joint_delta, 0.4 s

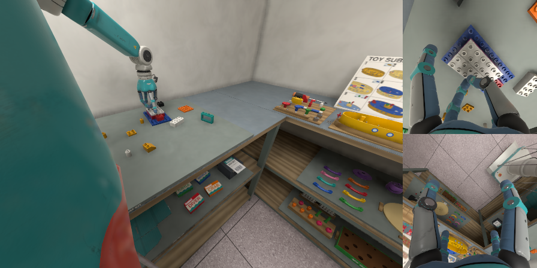R joints 77 75 -55 98 -81 103 133, 455 -361 351, 0 0 -100, 1 100 0, 126, tips 0 -73 123, 72 0 123, 0 72 123, -72 0 123. L joints 41 89 -80 63 -65 57 -30, 321 711 69, -3 0 -100, 100 -8 -3, 0, tips 0 2 123, 76 0 122, 0 -7 123, -76 0 122. Torso joints 516. Base. Head 52 34. Camera 130 69 328, 51 65 -57, 78 -62 0

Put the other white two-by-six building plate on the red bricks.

R500500500501500500500500t500500500i500500500m500500500r500500500 L517426497352496577442500t500499498i509500496m500506497r492500496 E500500
